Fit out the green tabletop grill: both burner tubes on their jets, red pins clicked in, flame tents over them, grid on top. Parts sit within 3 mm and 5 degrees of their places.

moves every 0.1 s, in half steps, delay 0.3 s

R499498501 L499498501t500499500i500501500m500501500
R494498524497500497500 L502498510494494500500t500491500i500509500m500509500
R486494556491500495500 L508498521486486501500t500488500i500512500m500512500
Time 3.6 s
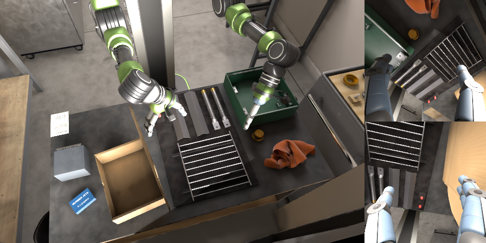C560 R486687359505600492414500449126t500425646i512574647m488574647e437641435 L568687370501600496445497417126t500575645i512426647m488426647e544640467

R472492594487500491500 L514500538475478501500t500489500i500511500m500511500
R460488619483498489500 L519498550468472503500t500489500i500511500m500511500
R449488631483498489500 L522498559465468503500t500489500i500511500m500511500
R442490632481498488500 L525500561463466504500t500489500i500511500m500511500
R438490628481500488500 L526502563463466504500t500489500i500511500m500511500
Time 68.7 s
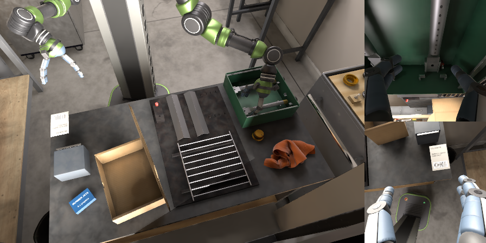C560 R376691415510587451402500479126t500425646i512574647m488574647e364666521 L578728408468594490517496402100t500562644i512445647m488445646e515658465

Lt500499500
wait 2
L482502501
L470508500
L461512501
L465510500
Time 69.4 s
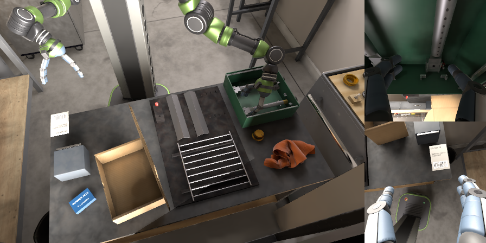C560 R376691415510587451402500479126t500425646i512574647m488574647e364666521 L578729409464593489519496402094t500556646i512445647m488445646e517656465

L474508500
L483508499
L489506500
L493506501
hold
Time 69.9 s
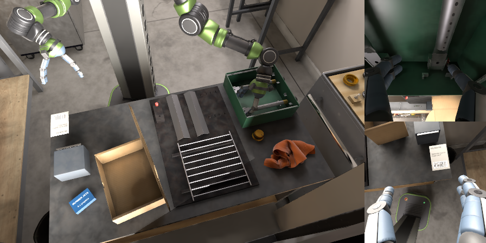C560 R376691415510587451402500479126t500425646i512574647m488574647e364666521 L572731409464593489519496402094t500556646i512445647m488445646e511660466

hold
hold
L502498501
L506500502
L510500502
L514498504
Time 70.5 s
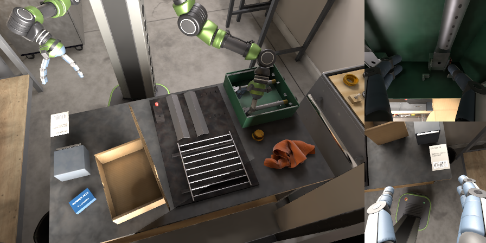C560 R376691415510587451402500479126t500425646i512574647m488574647e364666521 L571732408464593489519496402094t500556646i512445647m488445646e510660466

L514498504
L515498506
L515500506
L517502507
L517502505
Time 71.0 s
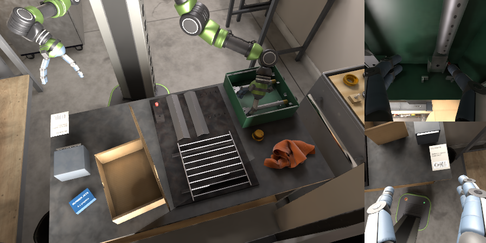C560 R376691415510587451402500479126t500425646i512574647m488574647e364666521 L573732409464593489519496402094t500556646i512445647m488445646e513659466

L515500504
L518492499
L517484496
L512486497
L505490498
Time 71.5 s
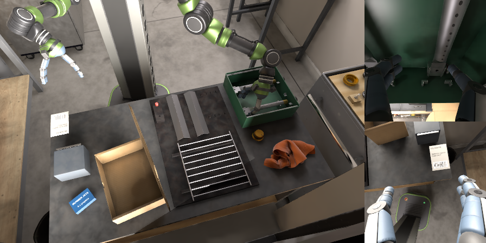C560 R376691415510587451402500479126t500425646i512574647m488574647e364666521 L576733409464593489519496402094t500556646i512445647m488445646e517657465

hold
hold
hold
L482496501
L465496500
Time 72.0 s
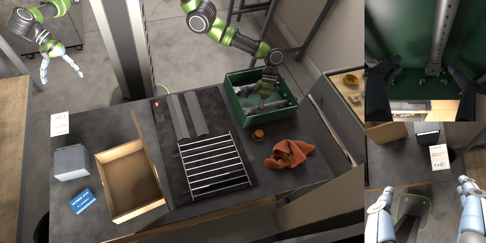C560 R376691415510587451402500479126t500425646i512574647m488574647e364666521 L579731409464593489519496402094t500556646i512445647m488445646e519655464

L454496500
L458498502
L469500502
L478502500
L485504500
L492504499
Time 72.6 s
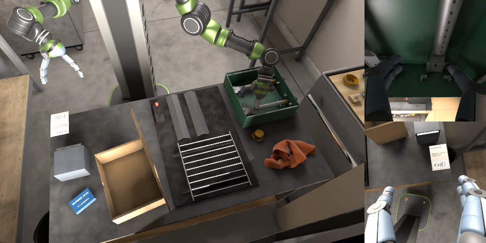C560 R376691415510587451402500479126t500425646i512574647m488574647e364666521 L573731408465593489519496402094t500556646i512445647m488445646e513659465

L496506500
hold
L497502501501500498500
hold
hold
